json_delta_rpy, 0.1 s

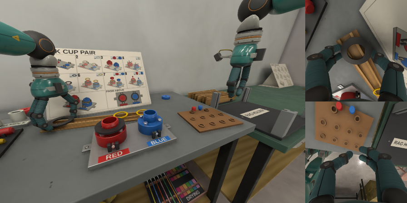R 399 -436 117, 2 -7 -100, 25 -96 8, 14, tips 0 -16 146, 12 15 147, -12 14 147. L 614 136 23, -2 2 -100, 76 -65 -3, 68, tips 0 43 146, 12 -42 146, -12 -41 146. Base. Head -23 20. Camera 193 -37 208, 86 -37 -34, -40 -92 0

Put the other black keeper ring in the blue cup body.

{"right": {"rotation": {"roll": 0.6, "pitch": 0.0, "yaw": 0.0}}, "left": {"position": {"x": -0.1, "y": 0.1, "z": 3.2}, "grip": 0.42}}
